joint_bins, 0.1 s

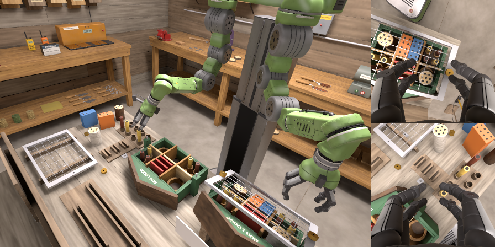R joints -15 -16 42 81 127 103 -80, 543 -164 966, 44 -24 -87, -50 -86 -1, 25, tips 18 -20 146, 18 20 146, -18 21 147, -18 -21 147. L joints 59 -16 75 60 75 -165 -41, 289 540 1062, 0 0 -100, -54 84 0, 70, tips 19 43 147, 18 -43 147, -18 -43 147, -18 43 147. Torso joints 834. Base. Camera 823 663 1581, -46 -67 -57, -85 52 7

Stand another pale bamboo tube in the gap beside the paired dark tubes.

133 128 125 128 133 121 128 51 128 128 128 128 128 128 128 128 128 128 128 128 128 128 128 128 128 128 128 141 128 128 128 128 128 128 128 128 128 128 128 128 128 128 128 128
